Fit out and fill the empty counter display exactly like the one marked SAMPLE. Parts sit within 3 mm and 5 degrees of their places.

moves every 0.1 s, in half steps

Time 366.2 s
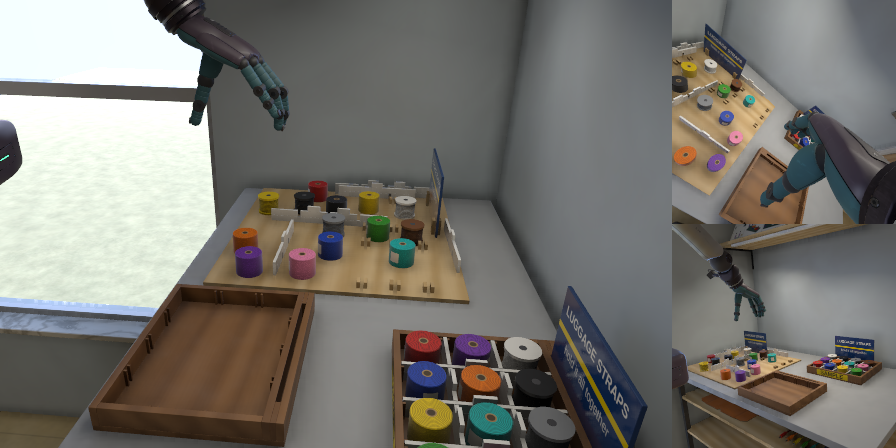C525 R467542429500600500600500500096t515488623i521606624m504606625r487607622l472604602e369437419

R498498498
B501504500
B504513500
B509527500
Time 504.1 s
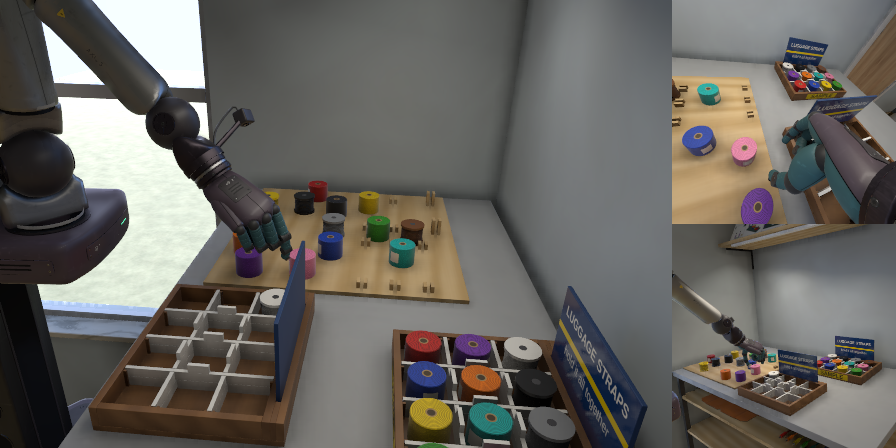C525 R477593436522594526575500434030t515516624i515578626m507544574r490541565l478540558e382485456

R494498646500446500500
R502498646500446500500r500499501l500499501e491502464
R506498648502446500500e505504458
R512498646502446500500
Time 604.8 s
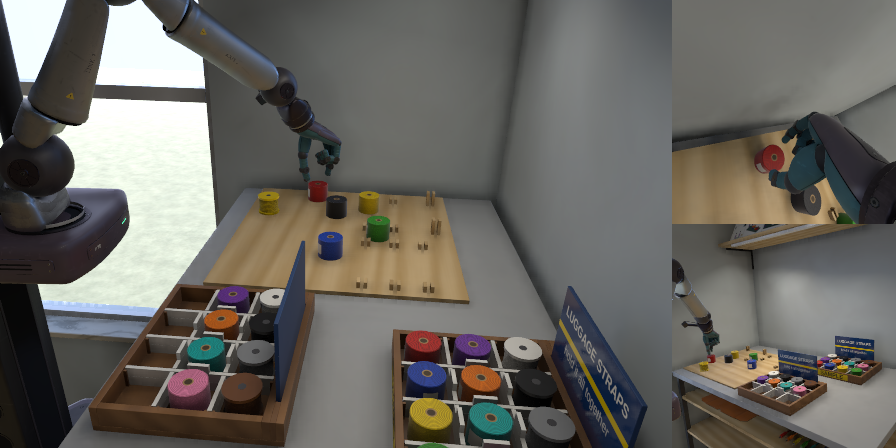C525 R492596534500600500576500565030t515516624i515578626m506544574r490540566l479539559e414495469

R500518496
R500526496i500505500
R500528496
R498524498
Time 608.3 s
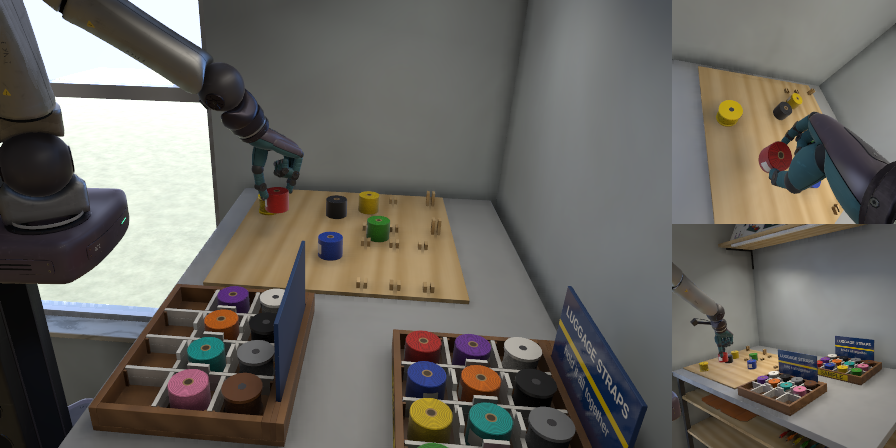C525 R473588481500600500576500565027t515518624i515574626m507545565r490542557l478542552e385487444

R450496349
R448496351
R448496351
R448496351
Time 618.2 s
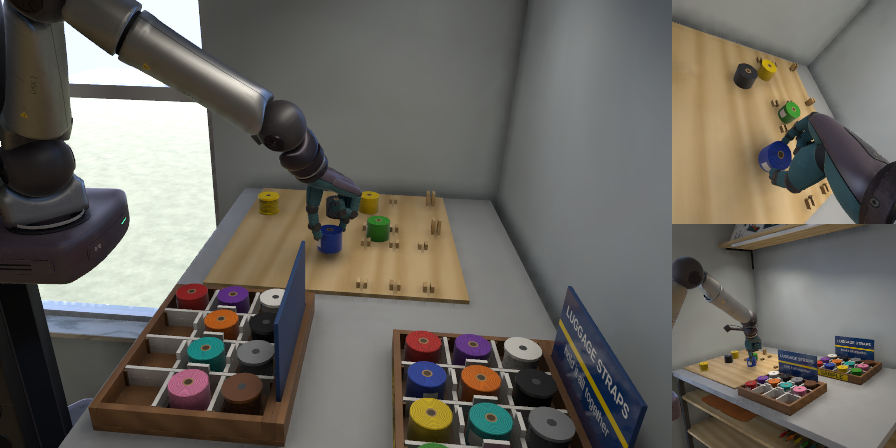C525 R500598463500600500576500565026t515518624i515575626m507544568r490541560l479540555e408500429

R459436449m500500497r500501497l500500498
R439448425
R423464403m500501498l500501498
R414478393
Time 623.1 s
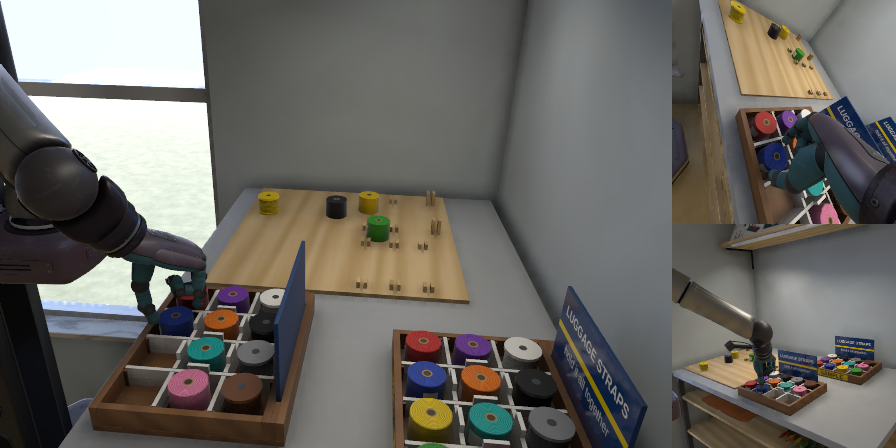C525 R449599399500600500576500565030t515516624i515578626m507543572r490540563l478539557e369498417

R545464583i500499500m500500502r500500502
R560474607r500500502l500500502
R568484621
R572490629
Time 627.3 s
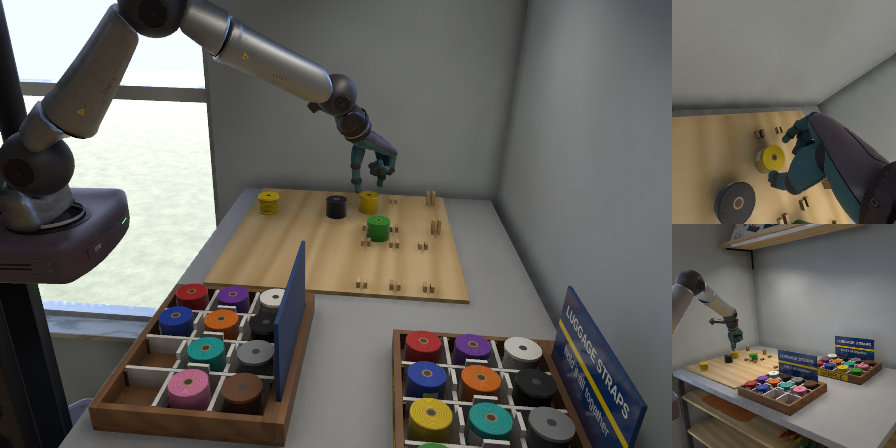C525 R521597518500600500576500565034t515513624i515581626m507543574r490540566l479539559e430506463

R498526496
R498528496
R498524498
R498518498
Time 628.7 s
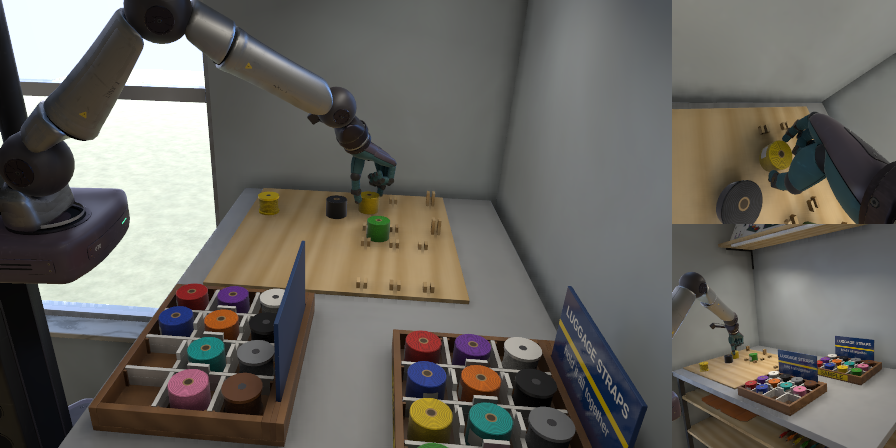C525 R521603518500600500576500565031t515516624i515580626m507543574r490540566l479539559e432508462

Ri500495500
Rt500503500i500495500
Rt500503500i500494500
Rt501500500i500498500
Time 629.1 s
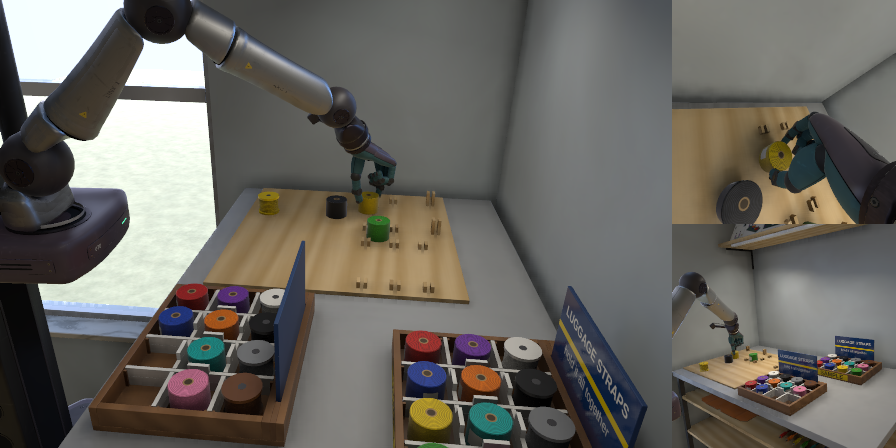C525 R521603518500600500576500565027t515517624i515575626m507543574r490540566l479539559e432508462

Rt501505500i501494499m500500499r500500499l500500499
Rt501507499i501493498m500500497r500500497l500500497
R498488498t500509499i500492499
R498472498i500493499m500500497r500500497l501500497
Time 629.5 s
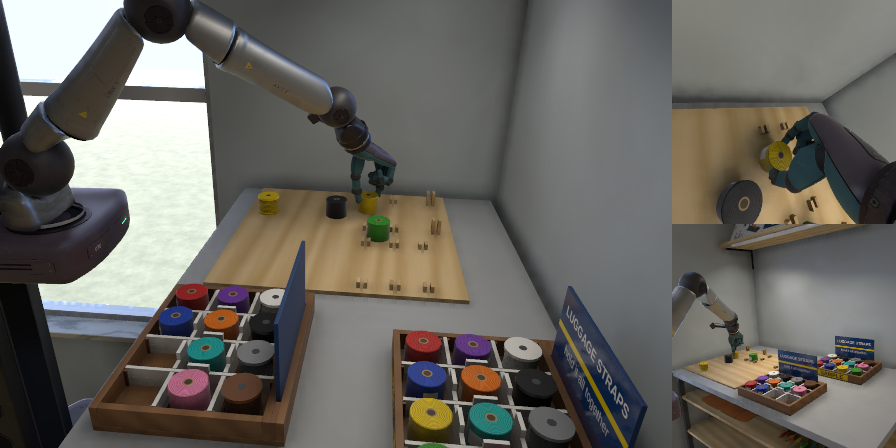C525 R521602518500600500576500565026t515518624i515574625m507543571r490540563l479539557e432508462

R494450490m500500497r500500497
R486434474i501492499m500500497l500500498
R471432444m500500497r500500497l500500498
R453444411
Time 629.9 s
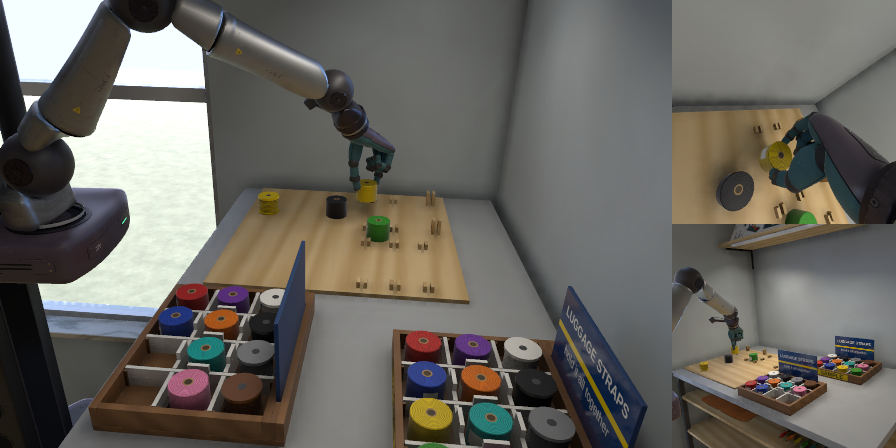C525 R518593513500600500576500565026t515518624i515574626m507544568r491540560l479539554e428504461

R438460385m500500497r500501498l500501498
R430474369
R426486363
R426492361m500501499r499501499l500501499
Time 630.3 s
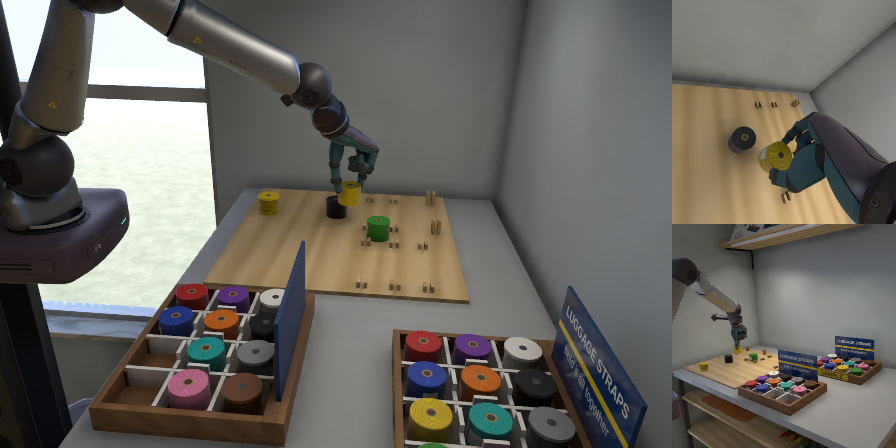C525 R508589494500600500576500565026t515518624i515574626m507544565r491541558l479540552e416497449

R424496361
R424496361
R424496361
R424496359
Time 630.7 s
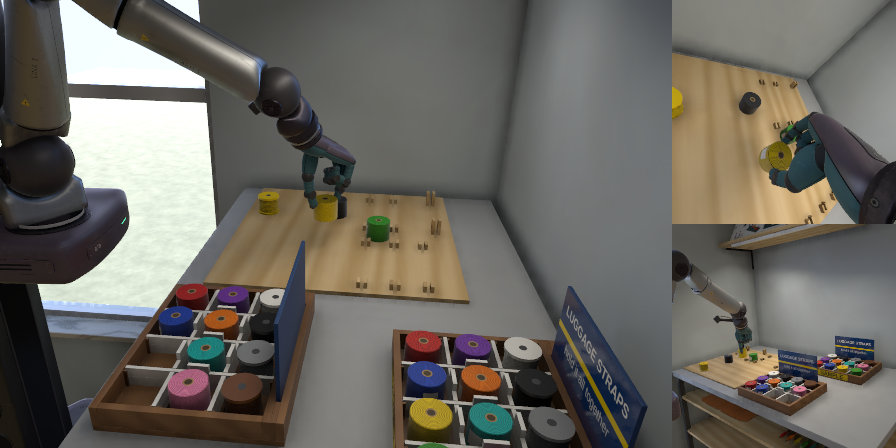C525 R496589473500600500576500565026t515518624i515574626m507545565r490542558l478541552e403493440

R426498359
R426498359
R426498361
R424496361
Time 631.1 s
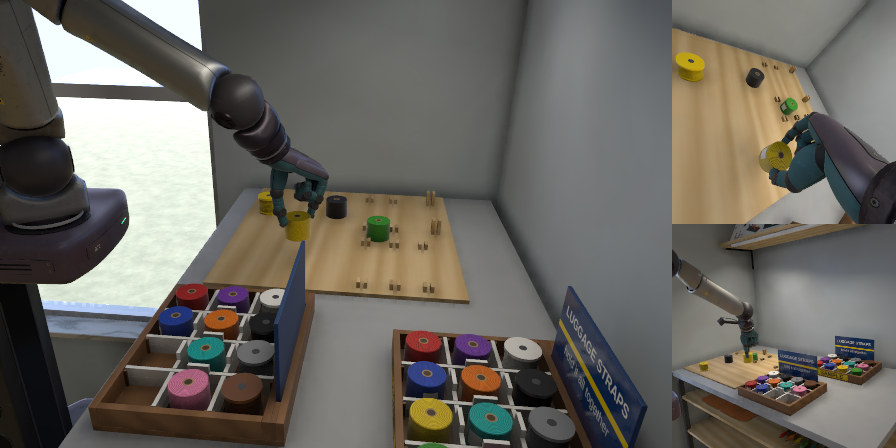C525 R485588451500600500576500565026t515518624i515574626m507545565r490542558l478541552e391492434

R424496361
R424496361
R426496361
R426496361
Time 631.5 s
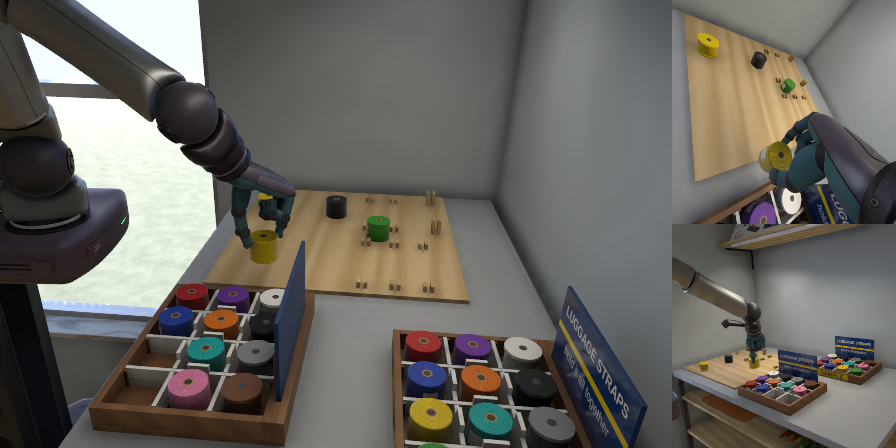C525 R473588430500600500576500565026t515518624i515574626m507545565r490542558l478541552e382491431

R426496361
R424498361
R426498363
R426498363
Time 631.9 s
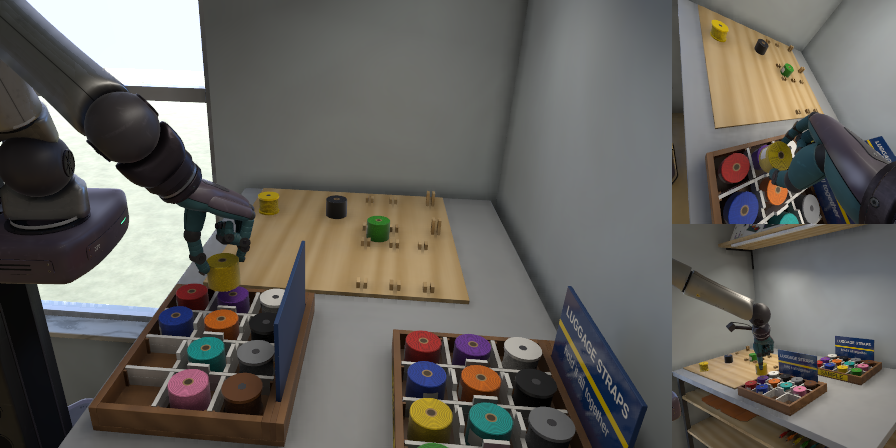C525 R461588408500600500576499565026t515518624i515574626m507545565r490542558l478541552e376493426

R430500371
R434502379
R443506395
R451510411
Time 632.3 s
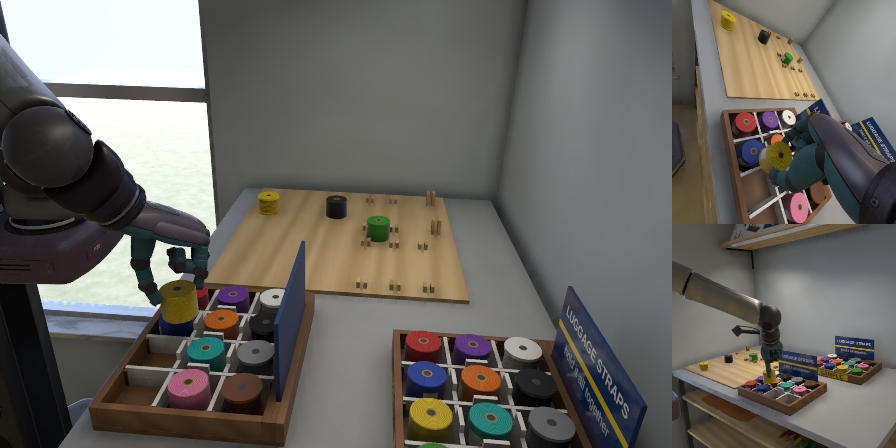C525 R451588390500600500576499565026t515518624i515574626m507545565r490542558l478541552e372496420

R461516433
R473524454
R486524476
hold
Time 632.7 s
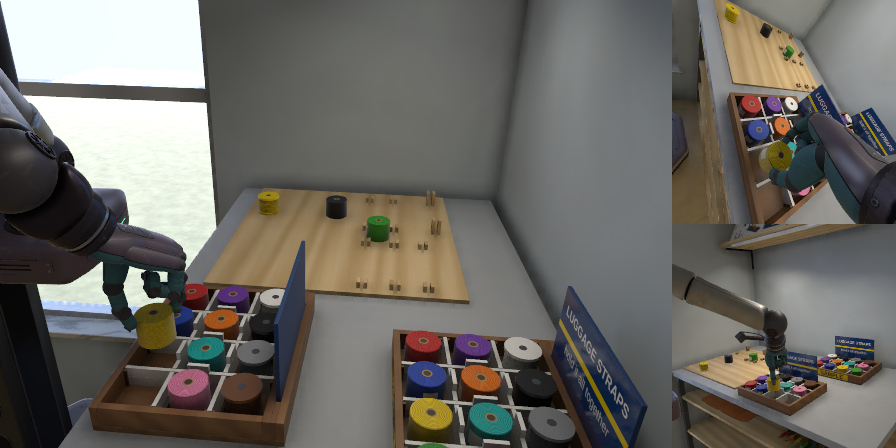C525 R447592383500600500576500565026t515518624i515574626m507545565r490542558l478541552e371499415

hold
R498502500
hold
hold
Rt499508499r500501500
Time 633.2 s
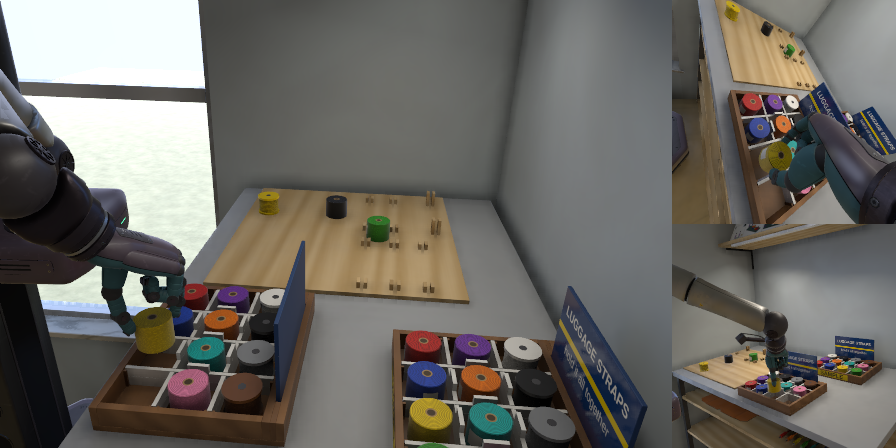C525 R447592382500600500576500565026t515518624i515574626m507545565r490542558l478541552e371500414

hold
R500498504
R500498506
hold
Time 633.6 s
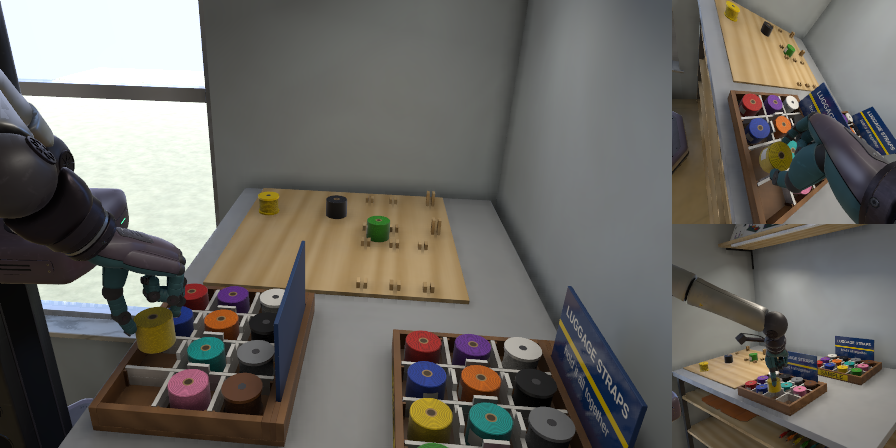C525 R447592383500600500576500565026t513518624i515574626m507545565r490542558l478541552e371500414

hold
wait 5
R498510500
R498524500
R498536500
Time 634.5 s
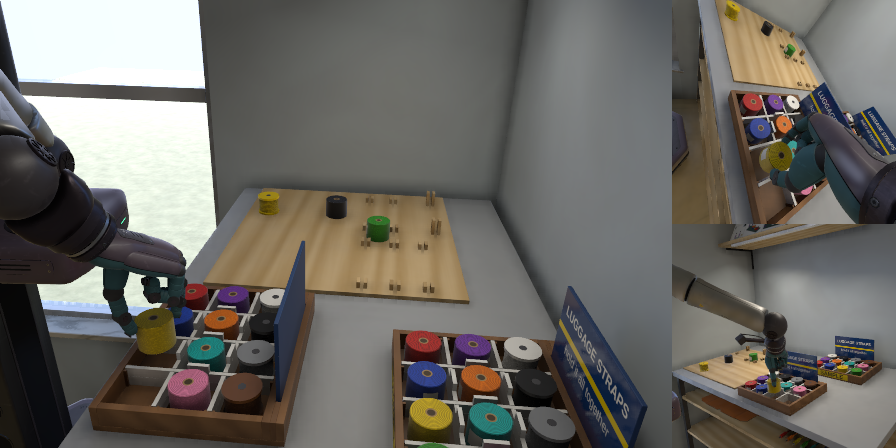C525 R447593383500600500576500565026t513518624i515574626m507545565r490542558l478541552e371500414

R500542502
R500540502t502508499
R500536502
R500528502
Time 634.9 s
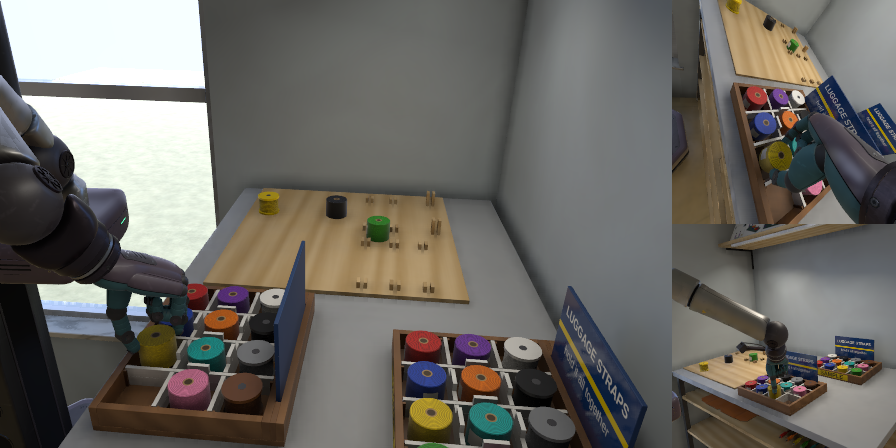C525 R447600383500600500576500565026t514518624i515574626m507545565r490542558l478541552e372502411

R498520502
R498512502
hold
hold
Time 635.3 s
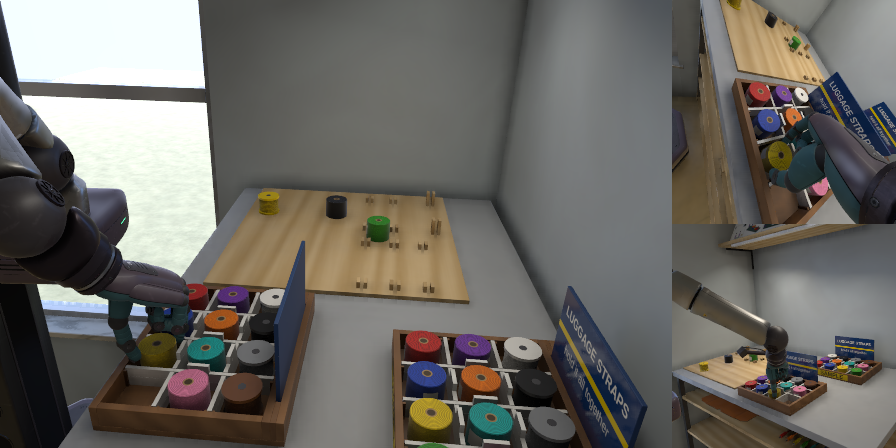C525 R447603383500600500576500565026t515518624i515574626m507545565r490542558l478541552e372503410

hold
Rt500506499i501494499
Rt500502500i500498500
Rt500499500i500501500
Rt500497500i500503500
Rt500497500
hold
R500496502t501500500m500499504r500499502l500499502
R500482502m500500506r500498504l500499503
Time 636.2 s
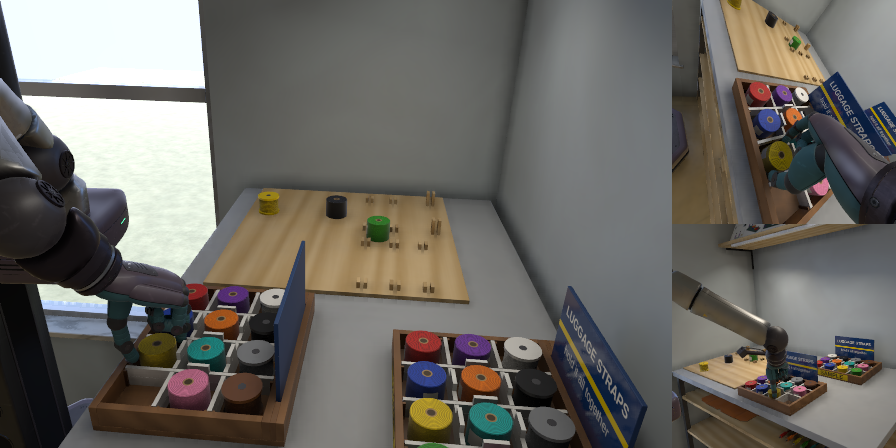C525 R447603383500600500576500565031t515515624i515578626m507544565r490542558l478541552e372503410

R502466506t500501500m500500506r500498504
R514456526m500500505r500498504l501498503
R529454550m500499504r500499503l501498503
R547462581l501499503
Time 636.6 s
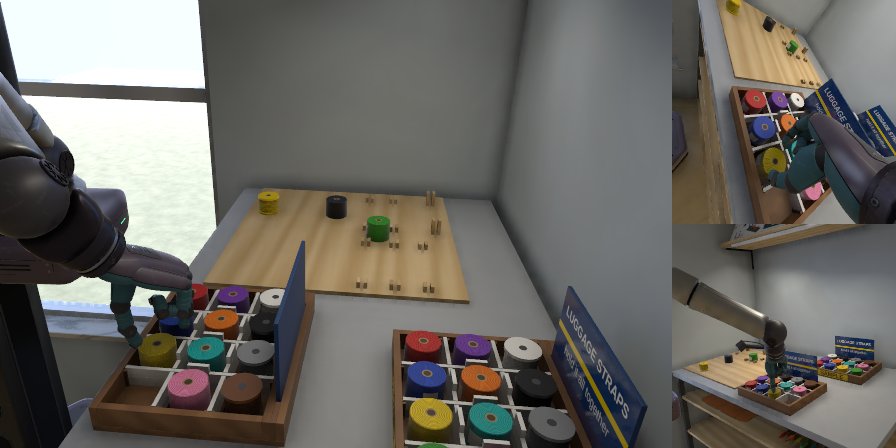C525 R448597385500600500576500565030t515516624i515578626m507544573r490539563l479539556e372500413

R559472605r500500502
R566484621
R572490629r500501501l500500501
R572494631r500501501l500500501
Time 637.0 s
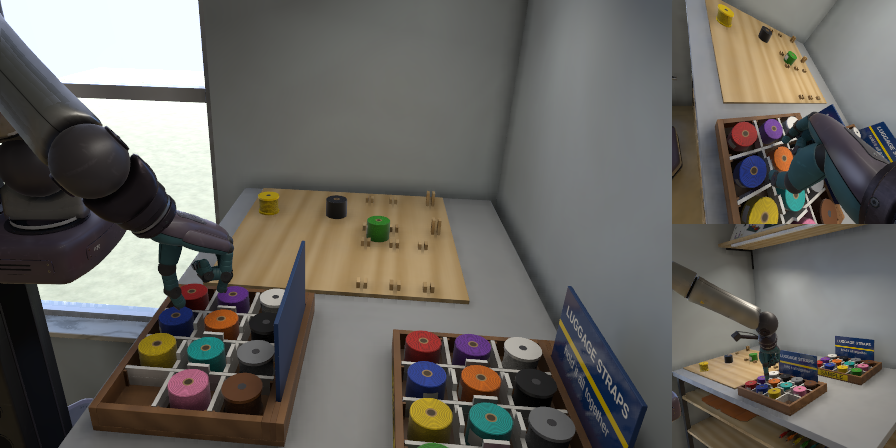C525 R459594402500600500576500565029t515516624i515578626m507543574r490540565l479539558e376496420

R574496631
R574498631
R576498631
R578496629
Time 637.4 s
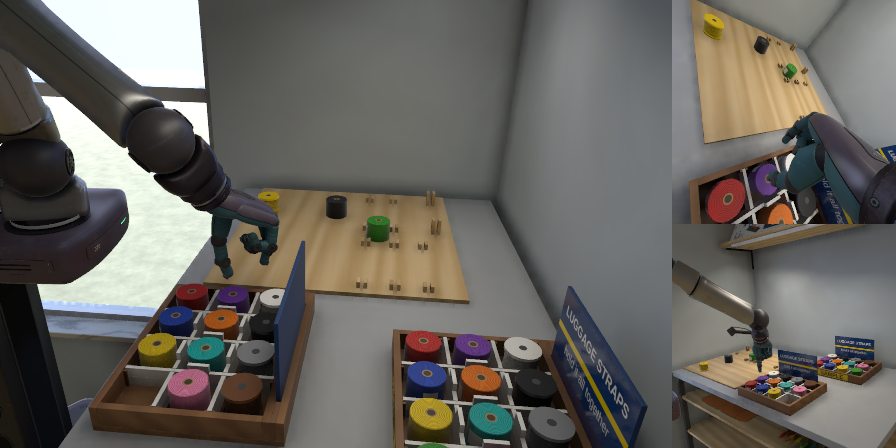C525 R471594422500600500576500565029t515516624i515578626m507543574r490540566l479539559e382494425

R580496627l500500501
R584496625
R586498623
R590498621
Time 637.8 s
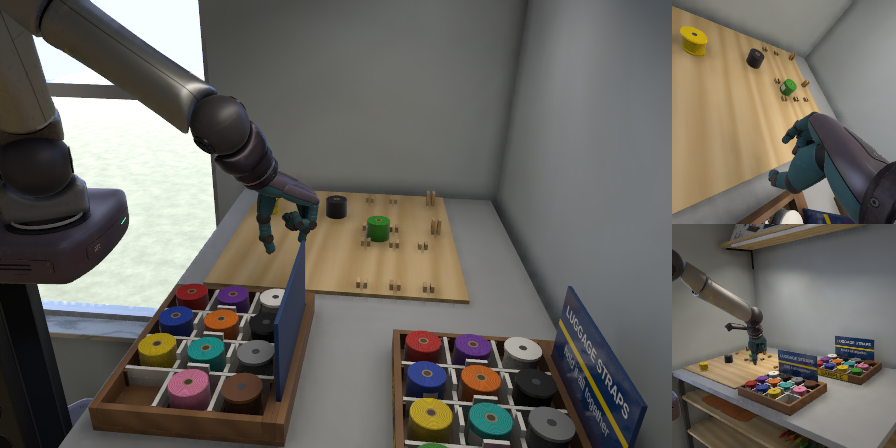C525 R484593441499600500576500565029t515516624i515578626m507543574r490540566l479539560e392494428

R592498619
R596496615
R598496613
R598496611
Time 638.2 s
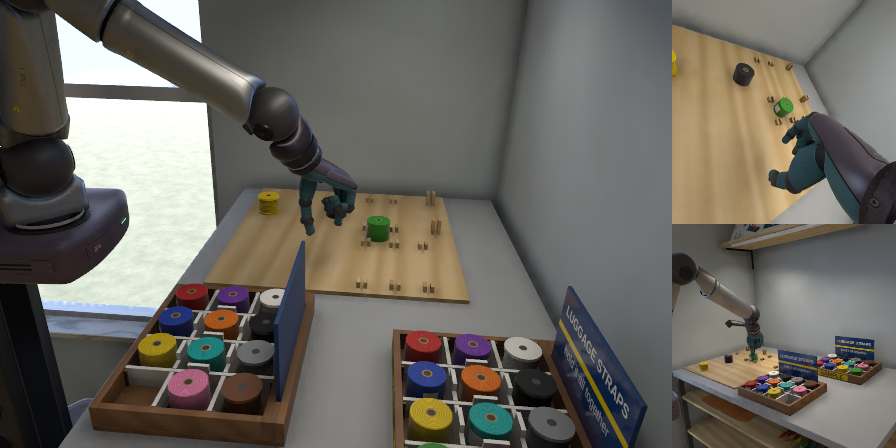C525 R499593459499600500576500565029t515516624i515578626m507543574r490540566l479539560e405497432

R596498607
R589500599
R579504587
R567508575
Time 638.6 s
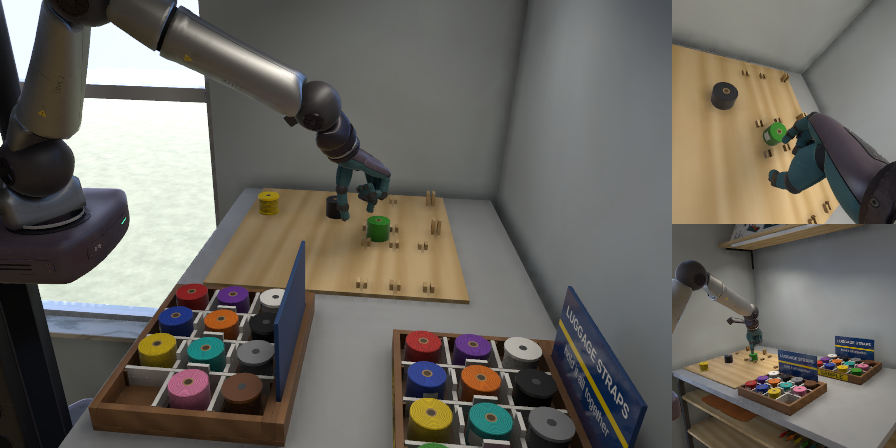C525 R514593474499600500576500565029t515516624i515578626m507543574r490540566l479539560e418502439

R557510561
R543514547
R530516534
R516512520
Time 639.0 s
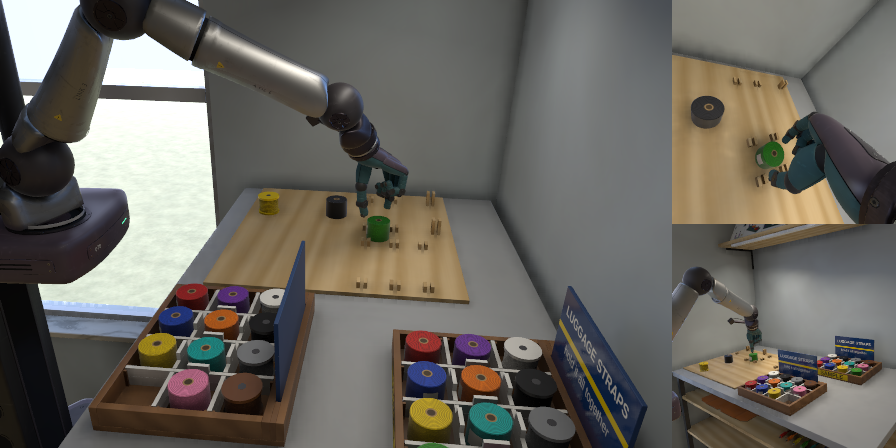C525 R522596482499600500576500565029t515516624i515578626m507543574r490540566l479539560e426506443

R508506510
hold
hold
hold
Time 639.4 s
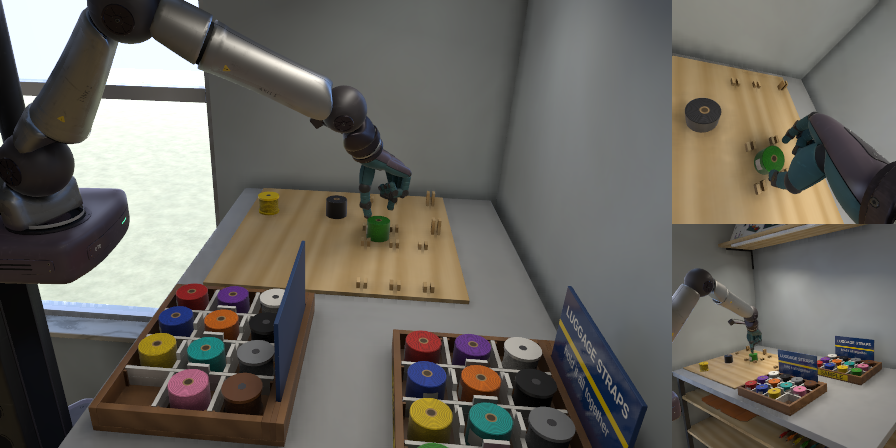C525 R524597484500600500576500565029t515516624i515578626m507543574r490540566l479539560e427507444

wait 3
R496498496
hold
hold
R498498498
hold
hold
R498508498t500493500i500507500
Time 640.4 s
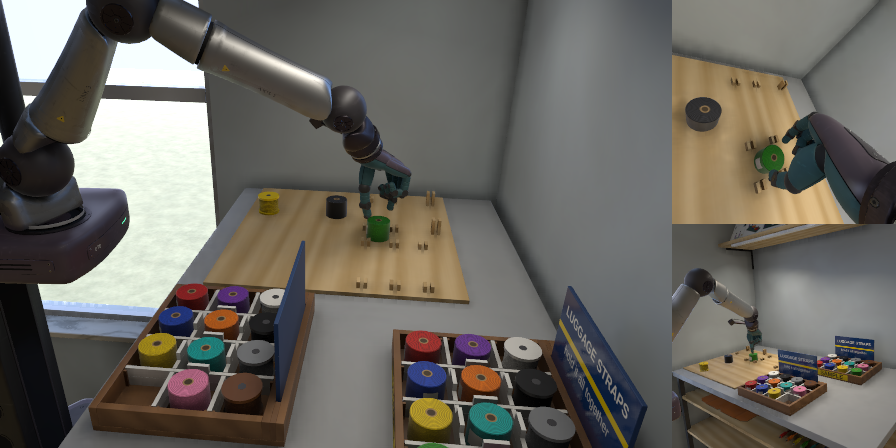C525 R524596483500600500576500565030t515516624i515578626m507543574r490540566l479539560e427507444

R498518498
R498526498i500505500
R498528500
R498524500
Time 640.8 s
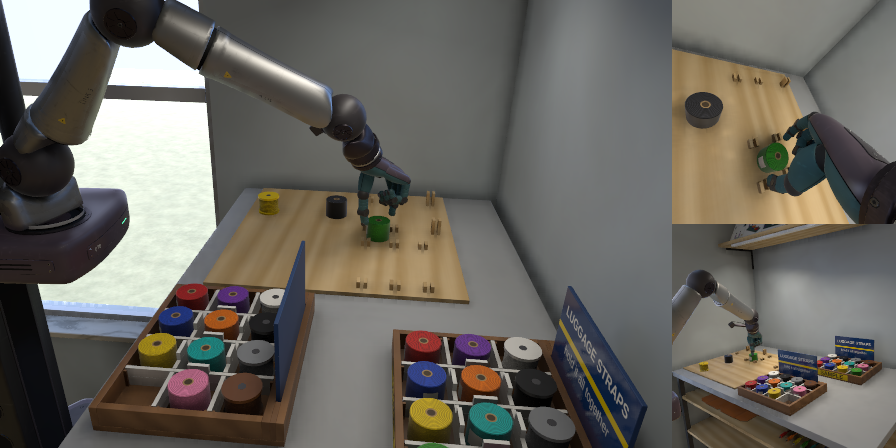C525 R524600483500600500576500565039t515509624i515584626m507543574r490540566l479539560e428508443

R498518500
R498512500
hold
hold
